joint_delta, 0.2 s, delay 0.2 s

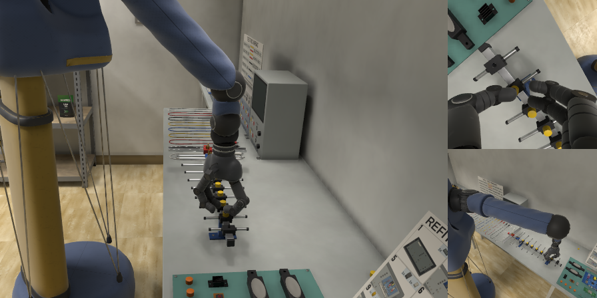R joints 75 119 -121 102 -45 -2 -36, 96 -883 99, 0 -1 -100, -27 96 -1, 19, tips 0 -21 154, 15 20 160, -15 20 160. Torso joints 910. Base. Camera -588 -1599 676, 64 67 -37, 74 -67 6

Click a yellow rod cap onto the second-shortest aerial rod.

R495499505500493510500502t500498509i500500500m500500500 T499 B500500500
